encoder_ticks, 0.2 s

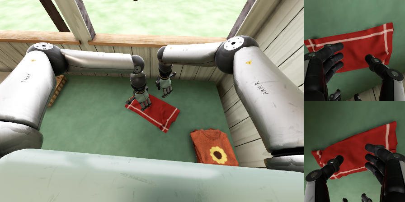R joints 92 -1 -126 60 -57 18 -69, 621 -26 155, 2 1 -100, -70 -71 -2, 46, tips 0 -32 145, 23 31 147, 0 31 147, -23 30 147. L joints 84 24 -106 95 -71 -9 25, 510 102 157, 3 0 -100, 71 71 3, 46, tips 0 32 145, 23 -31 147, 0 -31 147, -23 -31 147. Torso joints 887. Base. Head 5 57. Camera 127 7 800, 53 4 -84, 8 -100 0
3091,2035,609,2726,1397,2250,1261,46,0,-32,145,23,31,147,0,31,147,-23,30,147,3006,2319,839,3126,1237,1946,2337,46,0,32,145,23,-31,147,0,-31,147,-23,-31,147,887,0,0,2048,2100,2700

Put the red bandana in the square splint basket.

3075,1999,592,2660,1398,2285,1170,46,0,-33,145,23,31,147,0,31,146,-23,31,147,2990,2292,853,3085,1230,1957,2400,46,0,32,145,23,-31,147,0,-31,147,-23,-31,146,890,0,0,2048,2099,2698
